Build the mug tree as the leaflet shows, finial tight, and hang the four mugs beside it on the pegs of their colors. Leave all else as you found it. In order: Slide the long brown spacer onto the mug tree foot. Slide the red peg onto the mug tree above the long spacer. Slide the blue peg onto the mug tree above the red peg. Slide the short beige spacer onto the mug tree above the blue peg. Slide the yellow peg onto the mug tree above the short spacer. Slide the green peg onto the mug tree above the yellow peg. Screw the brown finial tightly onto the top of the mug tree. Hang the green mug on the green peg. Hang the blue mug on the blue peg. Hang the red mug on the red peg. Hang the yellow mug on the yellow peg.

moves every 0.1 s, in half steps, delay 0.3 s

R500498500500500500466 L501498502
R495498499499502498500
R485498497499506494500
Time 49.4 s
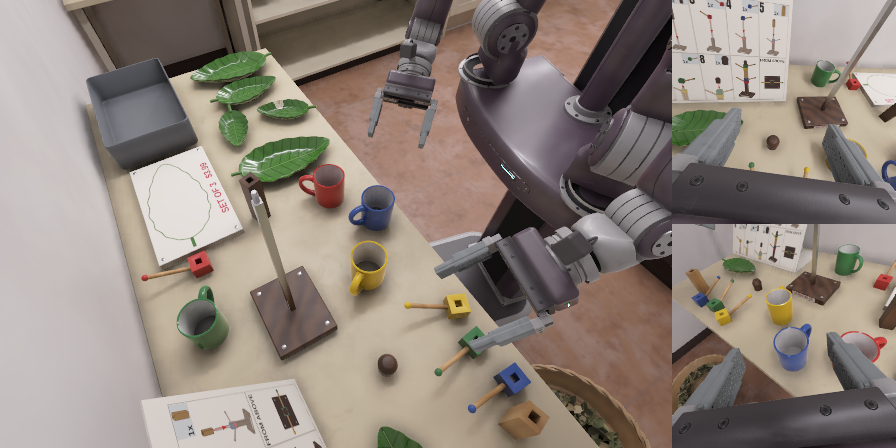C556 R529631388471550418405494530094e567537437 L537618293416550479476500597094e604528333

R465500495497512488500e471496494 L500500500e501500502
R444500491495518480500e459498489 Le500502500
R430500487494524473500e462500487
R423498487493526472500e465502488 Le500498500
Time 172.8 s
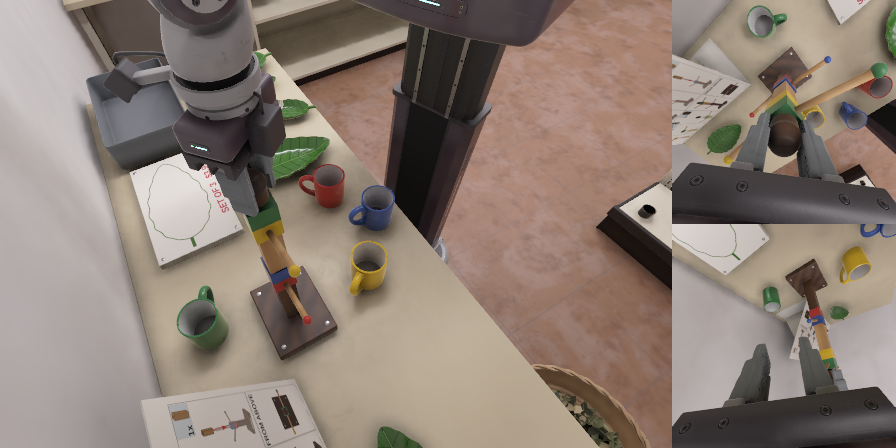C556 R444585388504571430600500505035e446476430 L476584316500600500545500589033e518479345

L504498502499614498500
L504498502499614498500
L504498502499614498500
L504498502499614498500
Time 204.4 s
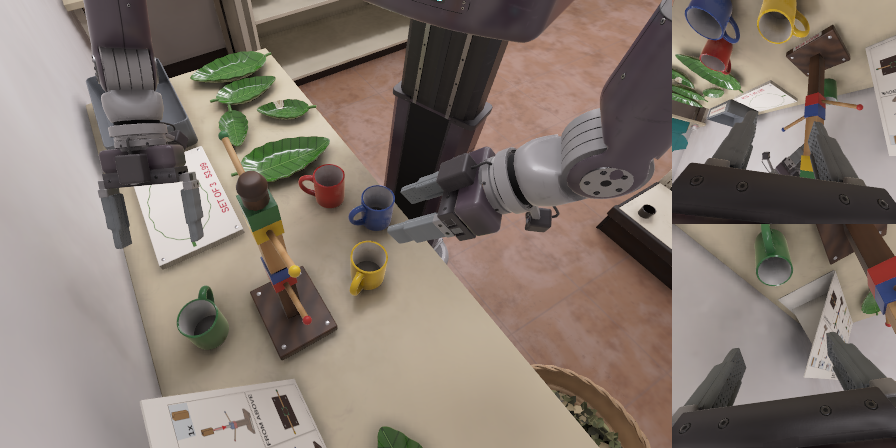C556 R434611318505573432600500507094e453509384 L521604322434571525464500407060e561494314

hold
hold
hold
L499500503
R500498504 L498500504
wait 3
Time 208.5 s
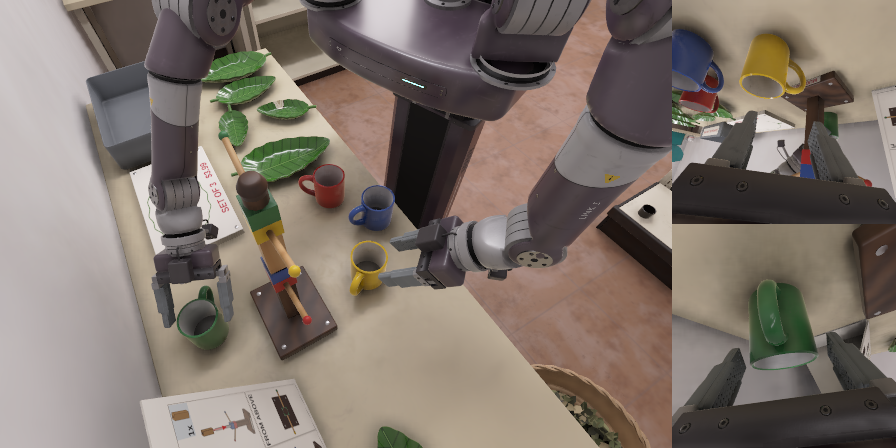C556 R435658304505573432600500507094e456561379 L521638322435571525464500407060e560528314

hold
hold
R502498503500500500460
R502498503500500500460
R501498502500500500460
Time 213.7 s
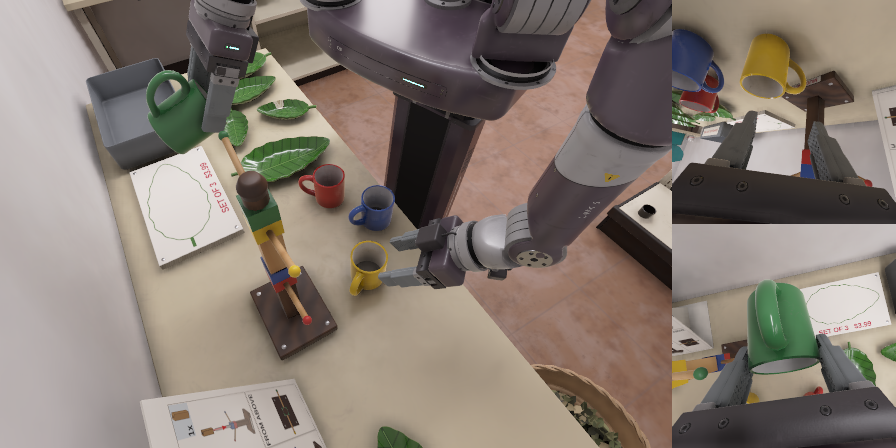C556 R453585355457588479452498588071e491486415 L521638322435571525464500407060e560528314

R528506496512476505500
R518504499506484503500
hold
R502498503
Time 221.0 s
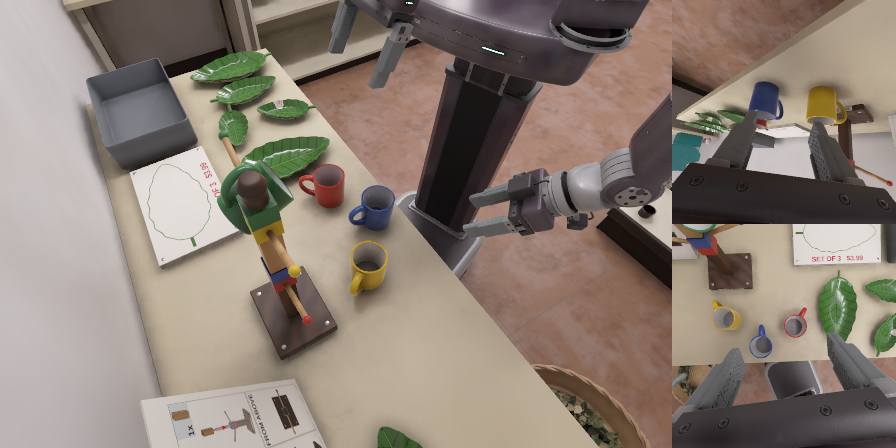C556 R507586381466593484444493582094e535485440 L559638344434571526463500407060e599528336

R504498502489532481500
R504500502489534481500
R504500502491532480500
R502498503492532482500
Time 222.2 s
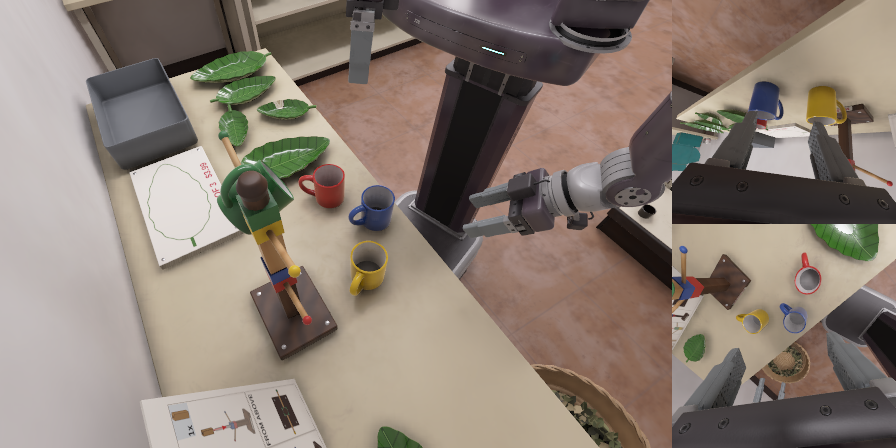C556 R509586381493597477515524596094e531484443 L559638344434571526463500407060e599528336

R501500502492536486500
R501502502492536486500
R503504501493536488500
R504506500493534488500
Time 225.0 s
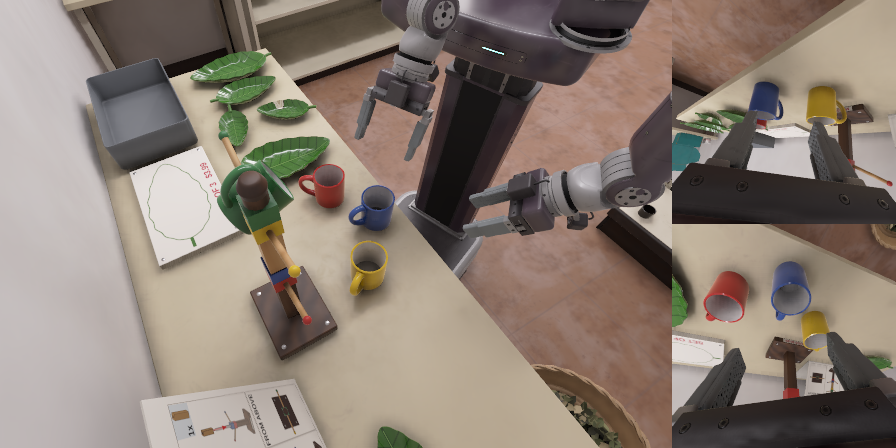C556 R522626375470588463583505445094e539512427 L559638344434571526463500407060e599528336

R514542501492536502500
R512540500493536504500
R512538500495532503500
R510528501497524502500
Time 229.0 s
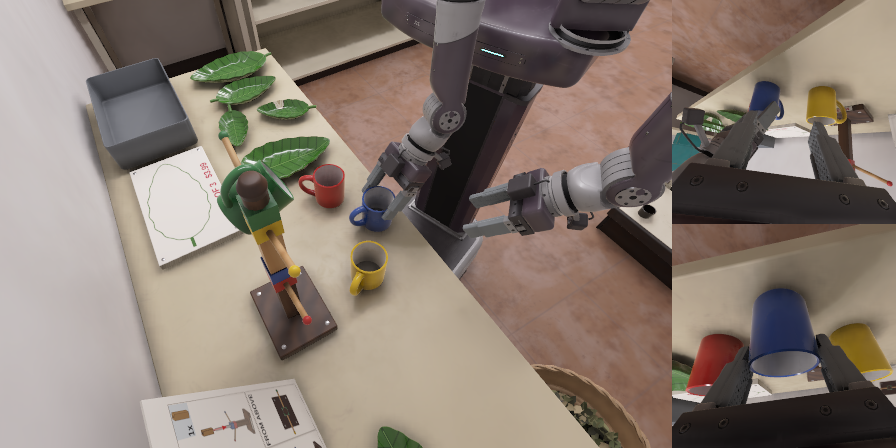C556 R521660367452584474547500412071e546547408 L559638344434571526463500407060e599528336

R498468504
R489442504497498506500
R479420508495494515500
R464404514492490523500
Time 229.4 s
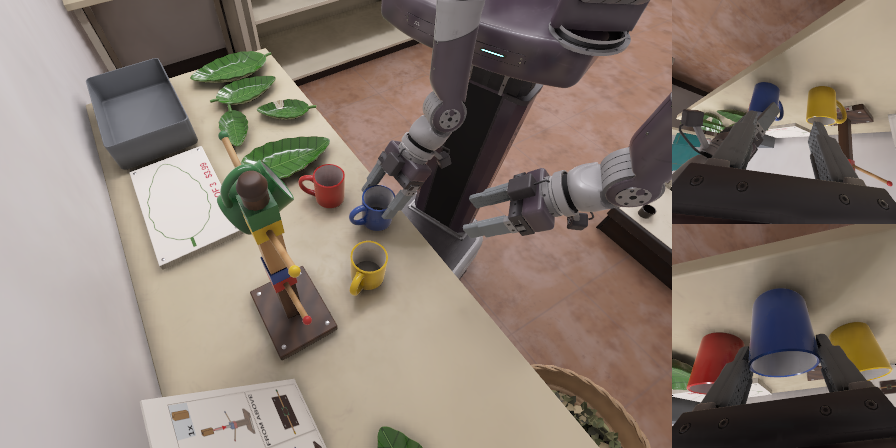C556 R520658367452584474547500412071e546546408 L559638344434571526463500407060e599528336

R452398516489486529500
R440404512487484533500
R434412506487484533500
R431428496487486533500
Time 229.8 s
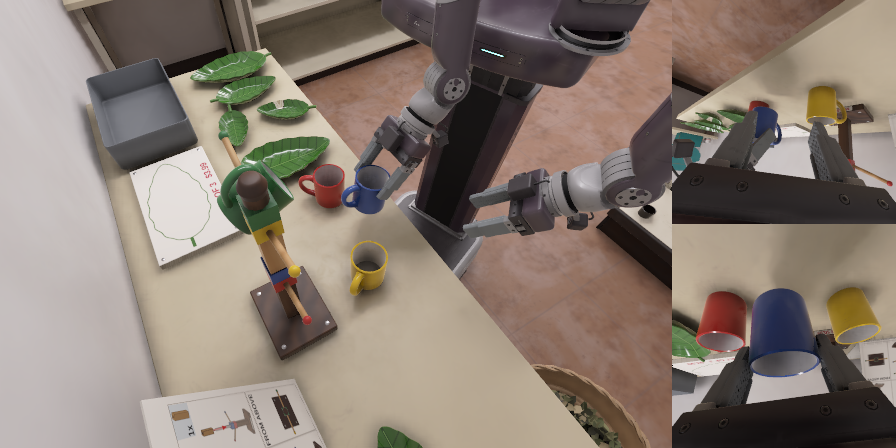C556 R515641369445577468552502415071e545535414 L559638344434571526463500407060e599528336

R425440486485486534500
R420456475485484534500
R415468466482484533500
R409484458481484532500
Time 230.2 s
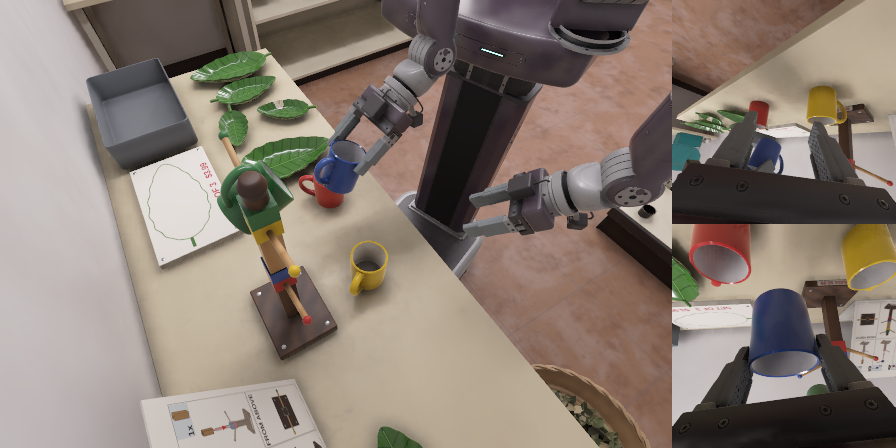C556 R499624368432557453561508421071e539527423 L559638344434571526463500407060e599528336

R406494453481484532500
R407500452483484531500
R416502454484486528500
R434502466487488521500
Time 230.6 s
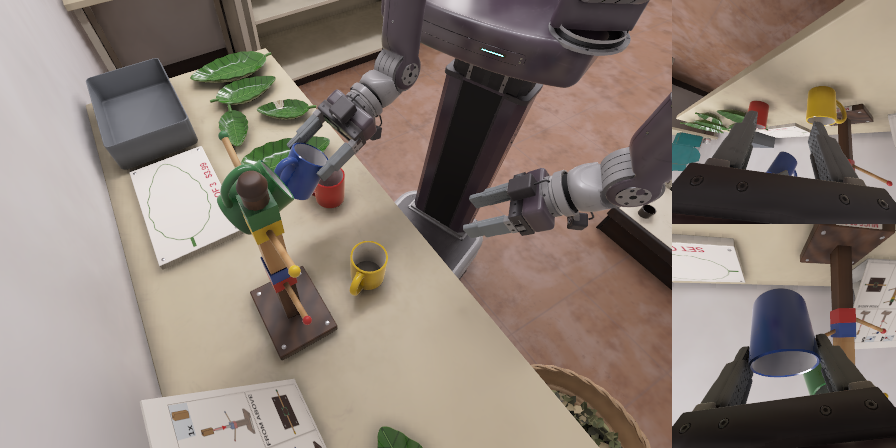C556 R483620361428537441567513427071e532533422 L559638344434571526463499407060e599528336

R459500482492492514500
R482496492
R496496500
R499496503498500501500
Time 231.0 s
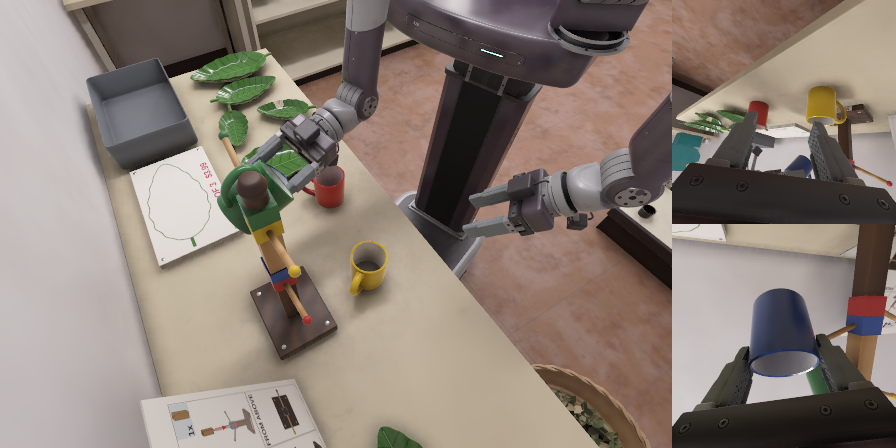C556 R467621352429518432571518432071e520547418 L559638344434571526463500407060e599528336

hold
R500498500
R504498495498500501500
R507502489498500504500
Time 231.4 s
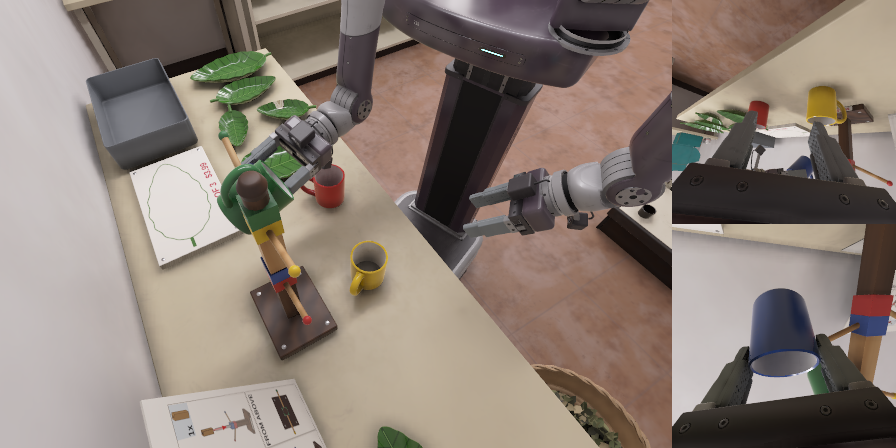C556 R465621351430516431571519432071e518549418 L560638344434571526463499407060e599528336

R513506479
R518508471
R519512468
R519514468498498501500
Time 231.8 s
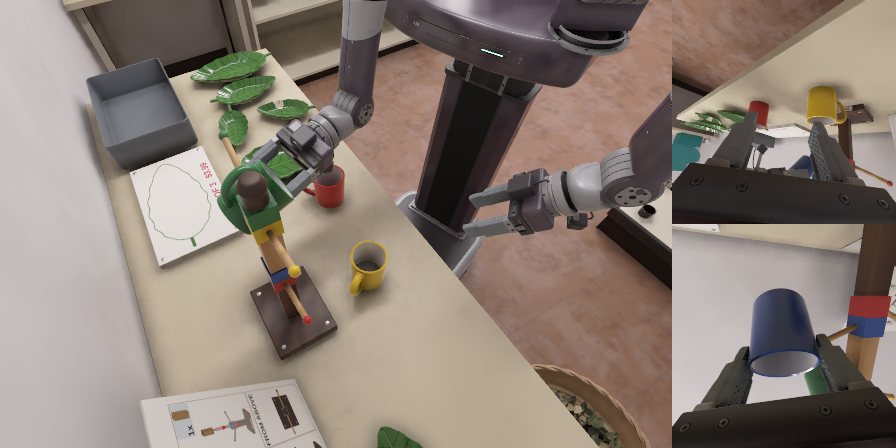C556 R466621349429515431571519432071e519550417 L559638344434571526463499407060e599528336

R516516472
R516514477
R512514481
R511514482
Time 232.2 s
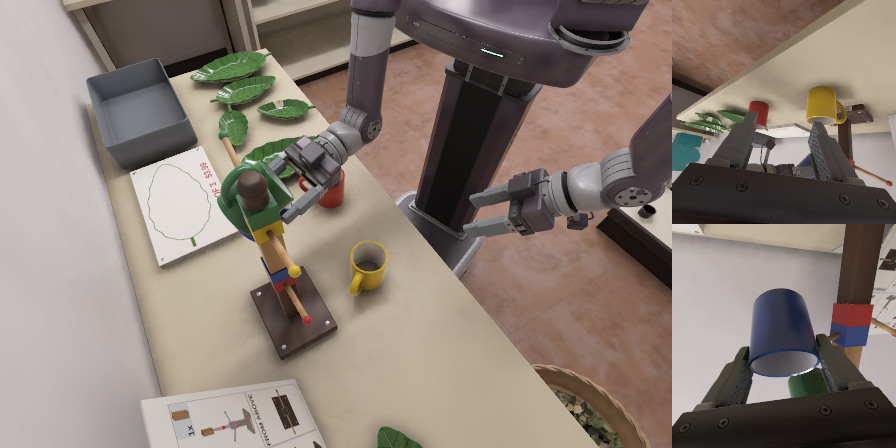C556 R470625342430514430571519432071e521555413 L559638344434571526463500407060e599528336

R506510487
R505504493
hold
hold
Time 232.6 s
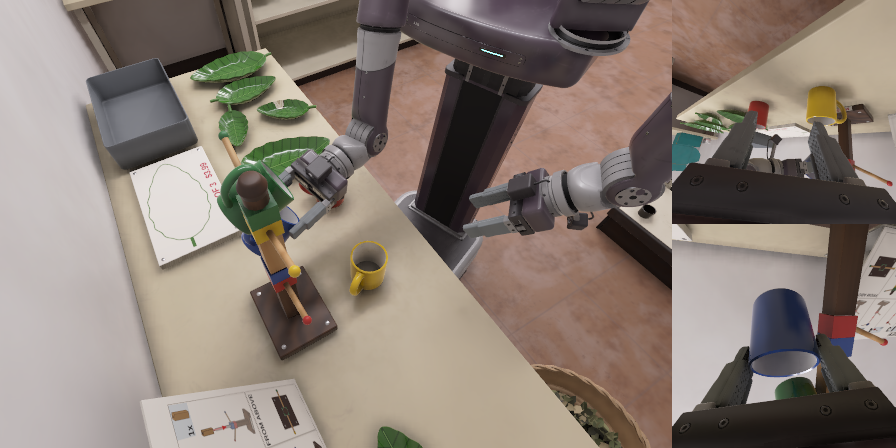C556 R472628337430514430571519432071e523560410 L559638344434571526463500407060e599528336

hold
R499498503500500500523
hold
hold
hold
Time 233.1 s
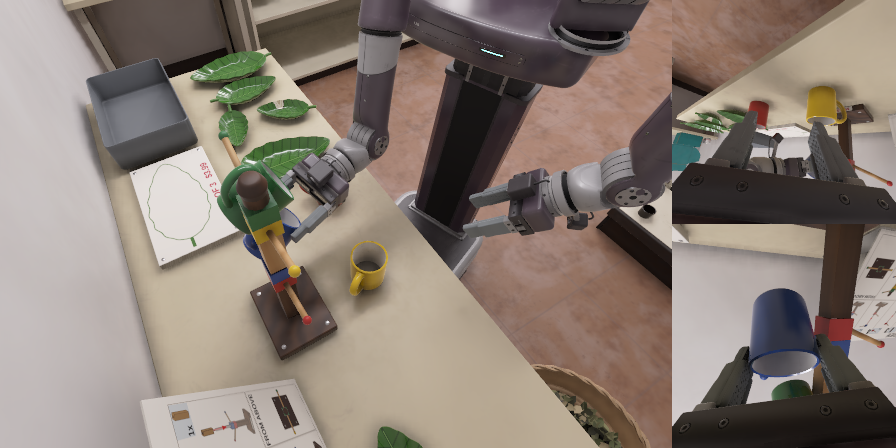C556 R473629336430514430571519432072e523561409 L559638344434571526463500407060e599528336

hold
hold
hold
R506496510 L499498503500500500534
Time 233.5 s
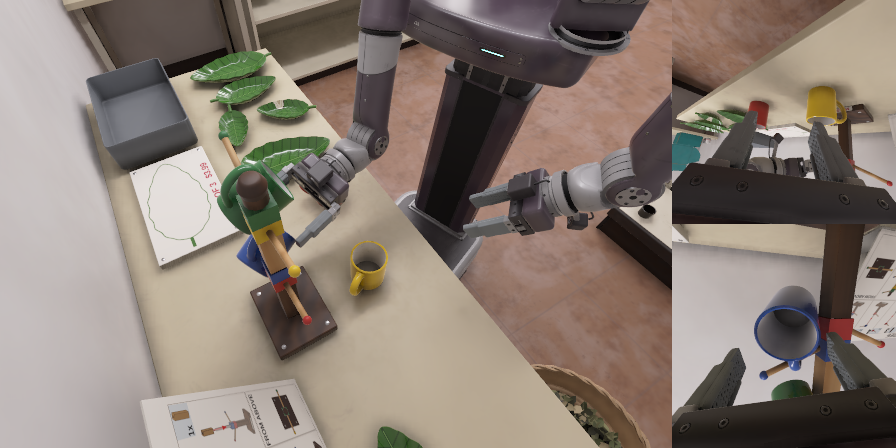C556 R473629336430514430571519432094e523561409 L559638344434571526463500407060e599528336

R514494520
R526492533
R533490545502500499500
R526488561505502493500
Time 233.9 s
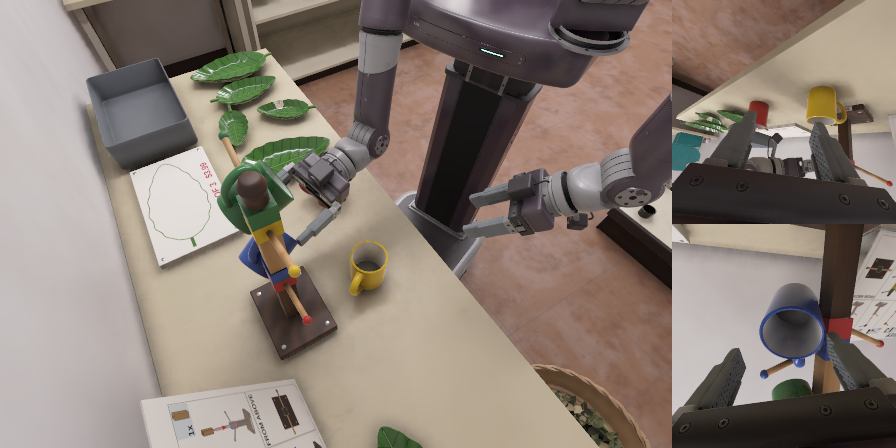C556 R473629337430514430571519432094e523560410 L559638344434571526463500407078e599528336

R510486573508502486500
R491484588512502477500e484424537 Le501500502
R475484600515502470500
R468482604518504467500
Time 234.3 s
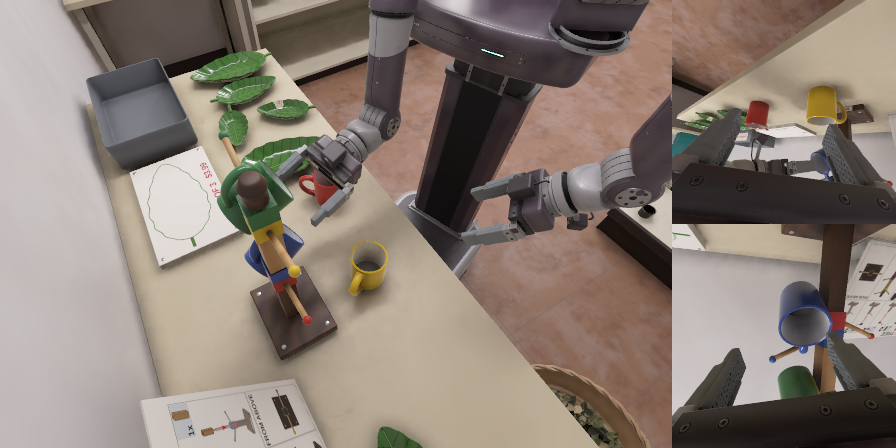C556 R479627347430519431572518433094e526554413 L559638344434571526463500407094e599528336

R467484607520504467500
R469482606520502467500
R469484606519502466500
R471484602518504467500
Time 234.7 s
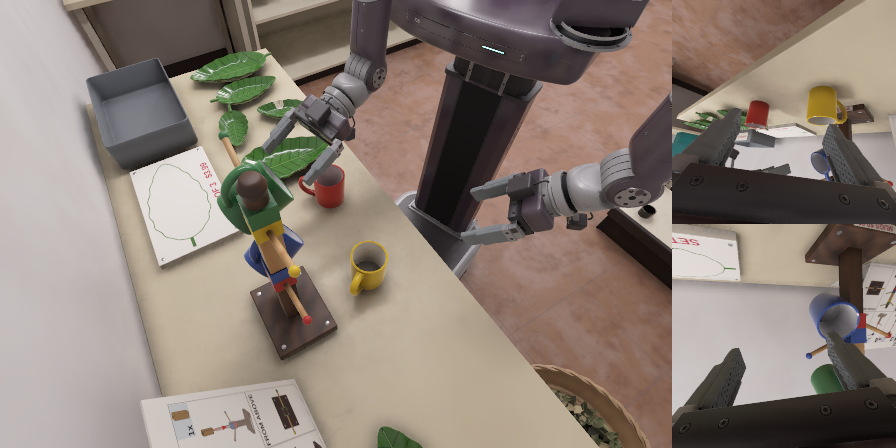C556 R474623370437543436574510434094e520533427 L559638344434571526463500407094e599528336

R474484594518504471500
R479488572513504479500
R486492547508502486500
R492494523505502493500
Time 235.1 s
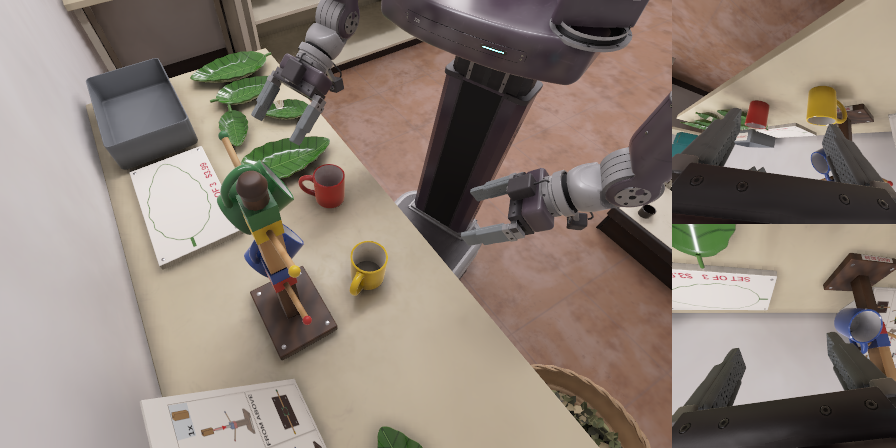C556 R469620388447562442575503434094e516521438 L559638344434571526463500407094e599528336

hold
hold
R502500503
hold
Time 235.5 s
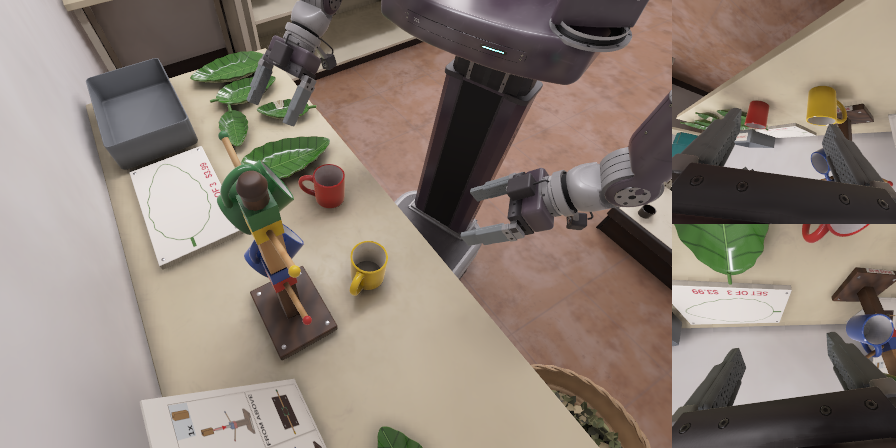C556 R466619397452570447574500433094e514515445 L559638344434571526463500407094e599528336

L493498504
L475500508500498500500
L450500513503494501500
R499498503 L424502521503492501500
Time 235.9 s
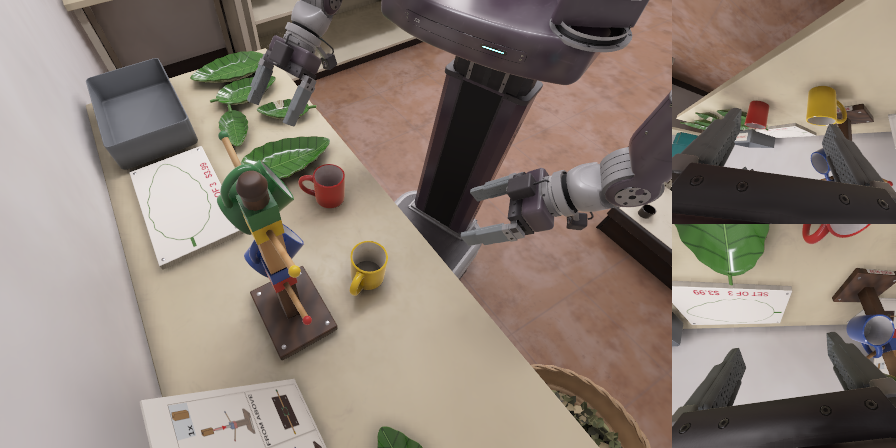C556 R466619397452570447574500433094e514515445 L559638344434571526463500407094e599528336

L402502531503490501500
L390504545504488502500
L385506560504484500500
L387510573502484499500
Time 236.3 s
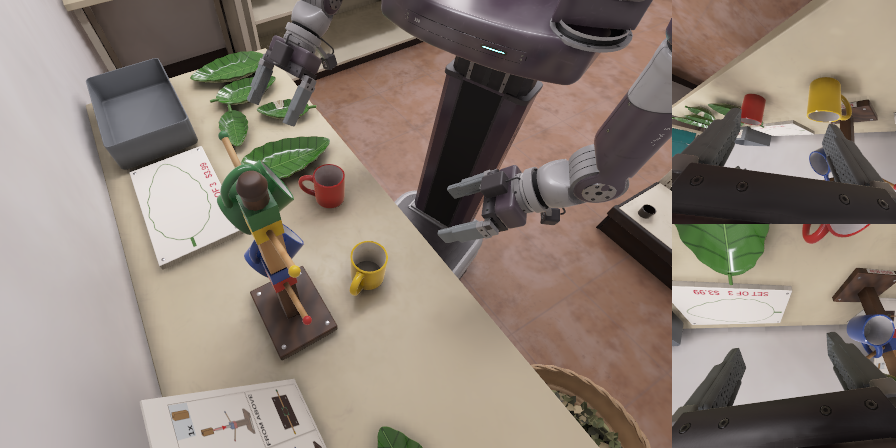C556 R466619397452570447574500433094e514515445 L547639347433570524467501406094e590529338

L393512583502484499500
L409514590499484498500e400514591
L426514592499484498500e413510597
L443512589496486498500e428510599
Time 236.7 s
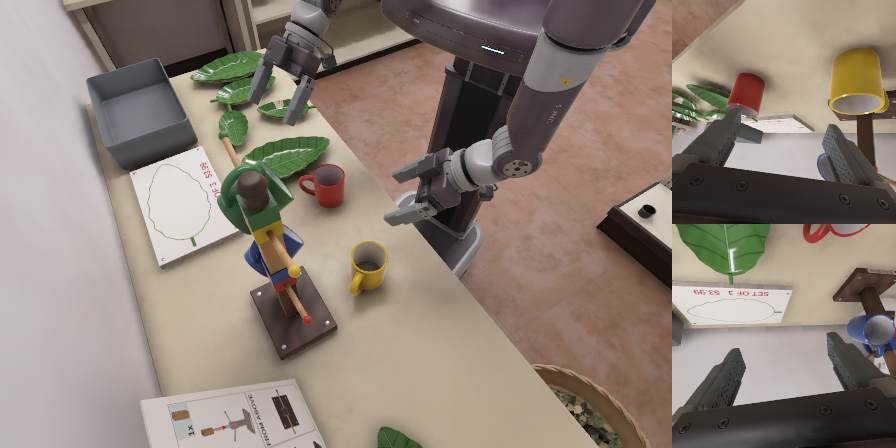C556 R466619397452570447574500433094e514515445 L523641360432571519477504403094e569531349

L461512580496488498500e445510597
L476508567495490499500e460508583
L486508552496492500500e473508564
L494504534497494499500
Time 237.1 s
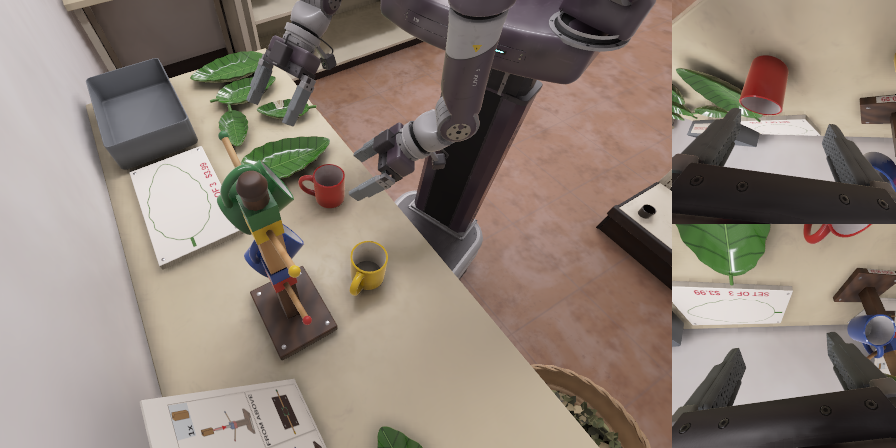C556 R466619397452570447574500433094e514515445 L508645380432573510488502401094e548534374

L498500517
hold
hold
hold
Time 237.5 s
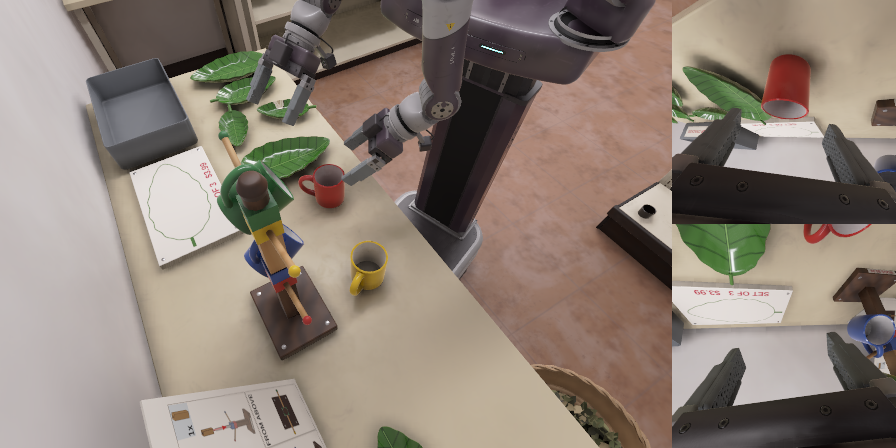C556 R466619397452570447574500433094e514515445 L506646387432573505493500400094e544535383

hold
hold
L504500500
L505500497
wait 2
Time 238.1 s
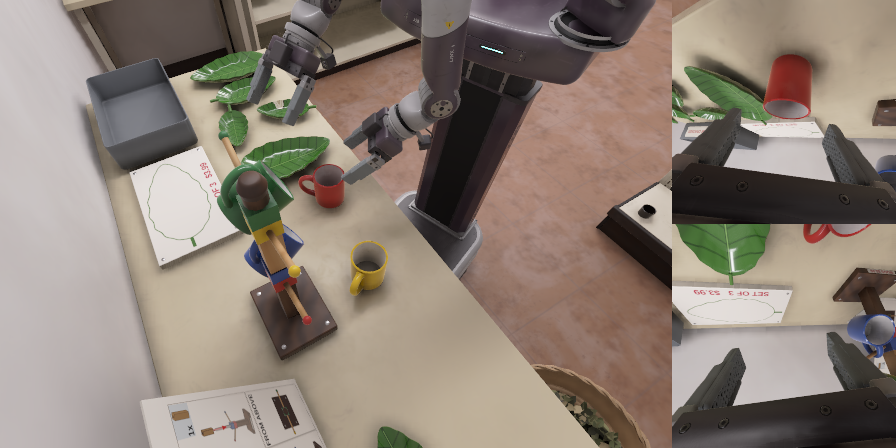C556 R466619397452570447574500433094e514515445 L505646388432573505493500400094e544535384

hold
L488514500
L474532499
L463544501
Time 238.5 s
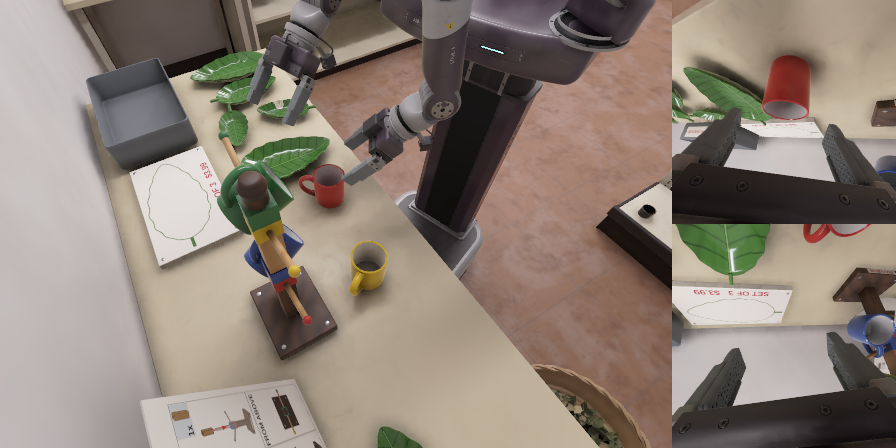C556 R466619397452570447574500433094e514515445 L506646387432573505493500400094e544535384

L460546503
L464540502
L476530502
L485516502
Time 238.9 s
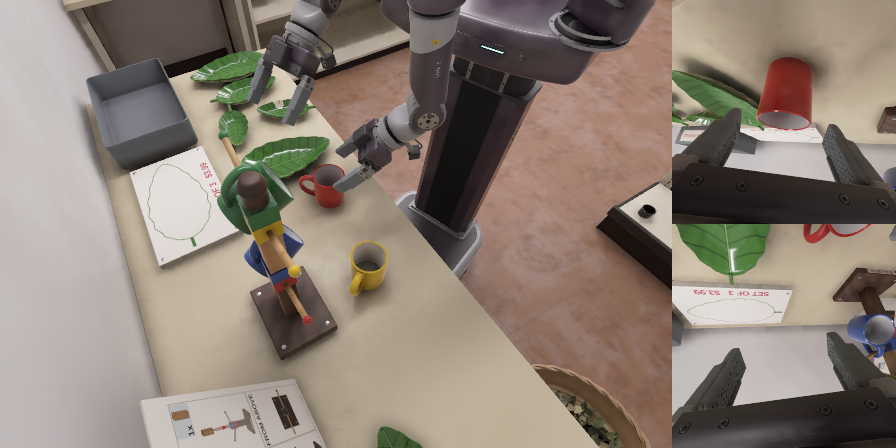C556 R466619397452570447574500433094e514515445 L500654387432573505493500400094e542541384

L491508501
L497504502
hold
hold
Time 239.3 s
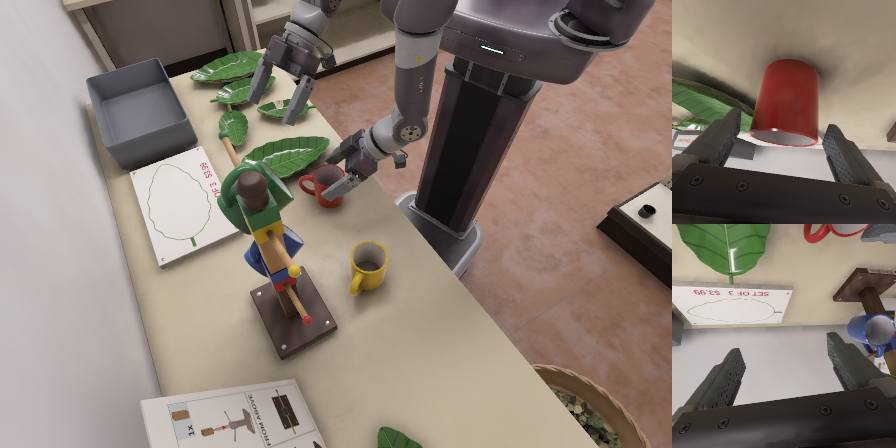C556 R466619397452570447574500433094e514515445 L494659387432573505493500400094e539548386

L502498499499500503460
L502498499499500503460
L504498500500500500460
L503498501500500500490
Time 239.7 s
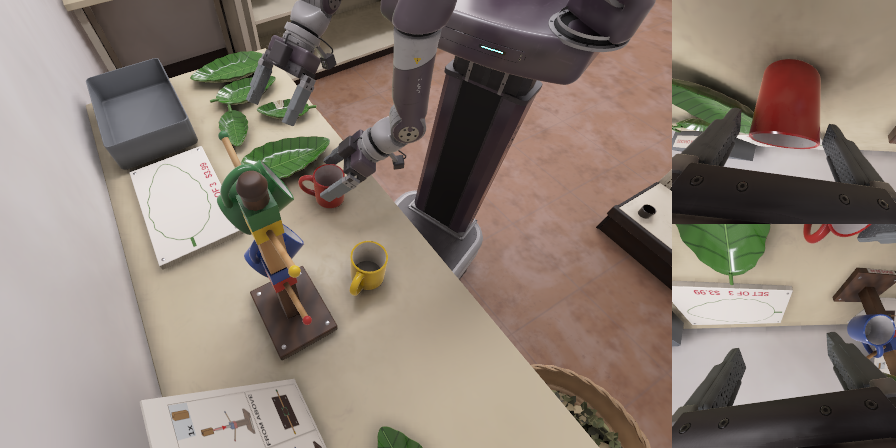C556 R466619397452570447574500433094e514515445 L494660388432573505493500400073e539549386

L503498501500500500490
L503498501500500500490
hold
hold
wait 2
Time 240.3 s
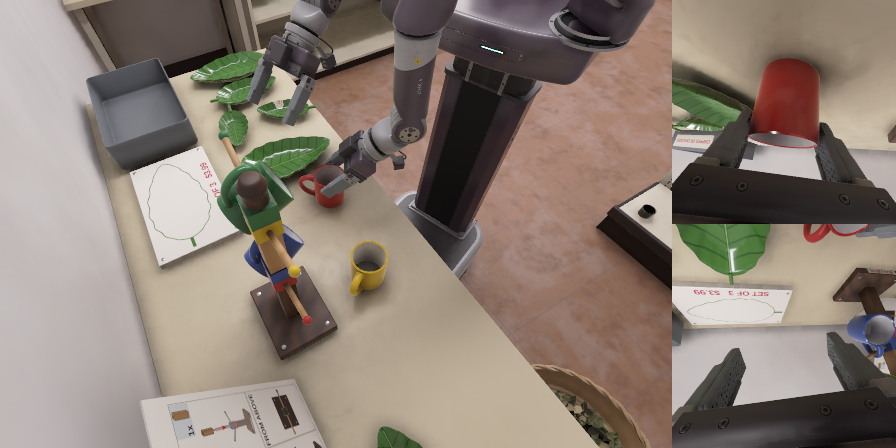C556 R466619397452570447574500433094e514515445 L494660388432573505493500400071e539549386

L503484501
L503468498
L513450486
L526438469499500503500
L542432445499500505500
L554436429499500505500
L560438421499498505500
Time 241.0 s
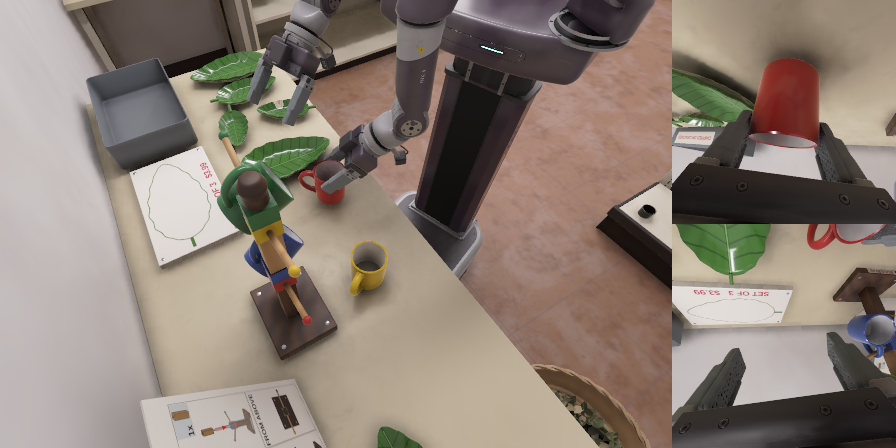C556 R466619397452570447574500433094e514515445 L495654387432573505493500400071e540543385

L561438418499498505500
L559438419500498507500
L557442418500498507500
L553450416498498508500
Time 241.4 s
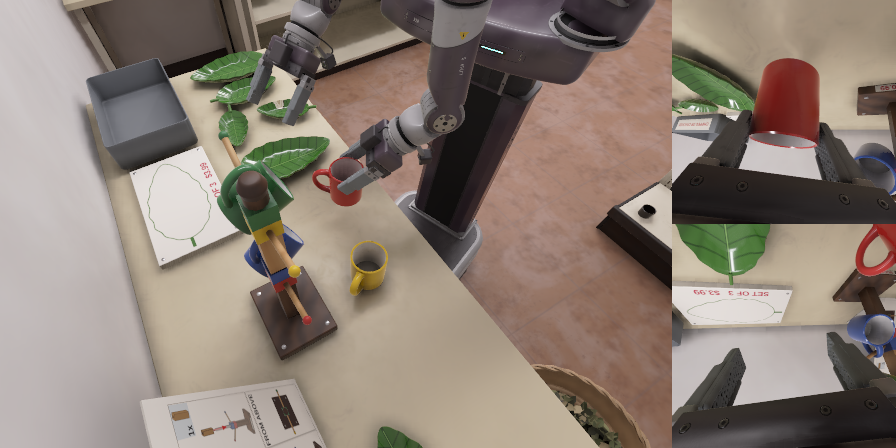C556 R466619397452570447574500433094e514515445 L505641374430571504493499400071e549531373

L547456410497498511500
L537466404496496514500
L531474401496496516500
L523484396495496519500
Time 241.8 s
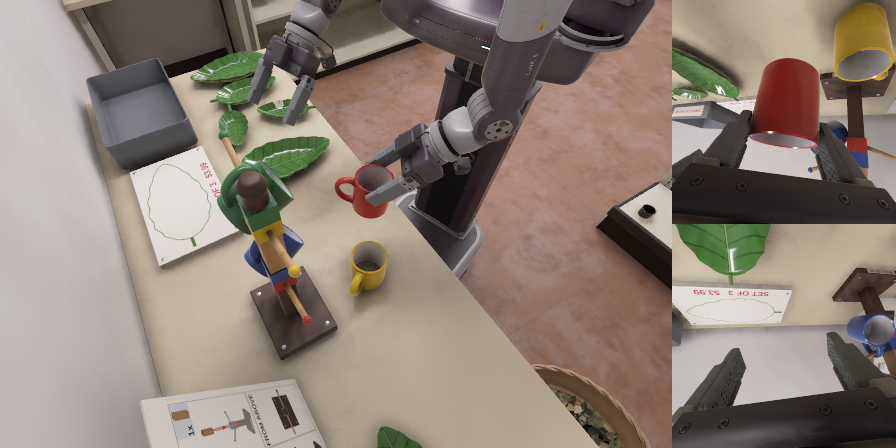C556 R466619397452570447574500433094e514515445 L516630357426568503494498400071e564522359

L517492393495494519500
L511500392494494522500
L505504389493494525500
L499506392492494526500
